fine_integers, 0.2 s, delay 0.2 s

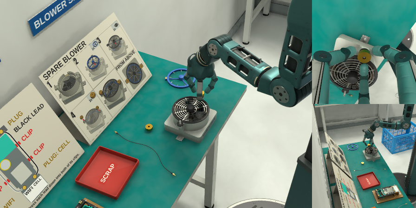R 406 41 91, 0 0 -100, -95 -30 0, 36, tips 0 -26 152, 23 13 153, -23 13 153. Camera -400 712 1076, 61 -36 -70, -57 -82 -7
40646,4117,9095,-25289,18595,-21,3639,0,-2631,15236,2270,1311,15271,-2335,1348,15251

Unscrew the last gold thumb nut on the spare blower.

40630,4151,9076,-25294,18651,-53,2840,0,-2181,15236,1820,1061,15271,-1986,1098,15251
